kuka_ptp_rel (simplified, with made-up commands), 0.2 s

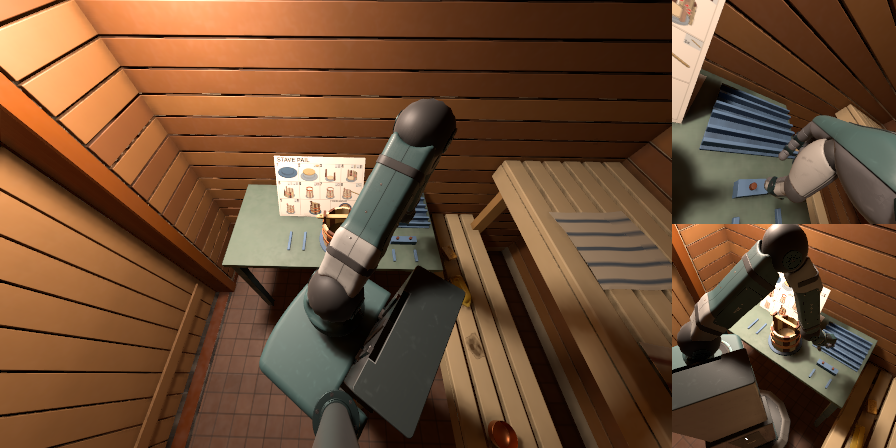R joints 91 42 126 -25 0, 64 -475 967, 1 1 -100, -3 -100 -1, 17, tips 16 24 124, 15 70 126, 7 44 74. Torso joints 807. Base. Head -55 56. Camera -20 115 1746, 32 -46 -83, -82 -57 0

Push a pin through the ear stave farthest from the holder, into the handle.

PTP_REL {A1 1.44, A2 8.50, A3 -4.68, A4 -3.85, A5 -0.35}
GRIP(17.8)
